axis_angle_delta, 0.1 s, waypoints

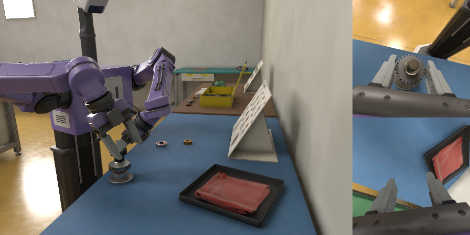R 529 -294 198, 25 32 -91, 24 89 39, 58. L 363 -174 117, -65 -28 -71, -39 92 0, 55. Base. Camera 1025 -782 466, -55 79 -27, 83 56 -2

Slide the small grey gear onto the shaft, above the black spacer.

right position: 0.0 0.1 -0.1
left position: 0.0 0.0 -0.2; rotation: -0.37 -0.86 -0.35 0.1; gripper: 8.0
base: 0.0 0.0 0.0
